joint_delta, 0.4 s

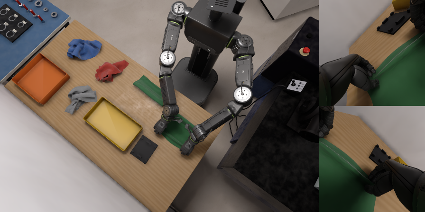R joints 81 -14 -98 29 -123 57 -119, 689 70 833, 2 0 -100, 100 -9 2, 16, tips 13 25 104, 18 54 105, 3 53 105, -11 55 102, -23 55 92. L joints 92 33 -115 60 83 -35 32, 706 245 833, 2 0 -100, -100 9 -2, 16, tips 13 -24 104, 18 -53 105, 3 -52 105, -10 -53 102, -23 -55 91. Torso joints 649. Base. Camera 874 176 2095, -24 -16 -96, -55 84 0

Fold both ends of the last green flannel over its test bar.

R505529491569487519542489t499504500i500493500m500492500r500494500l500490500 L507516492534477501529488t500495500i500508500m500508500r500508500l500508500 B500500500
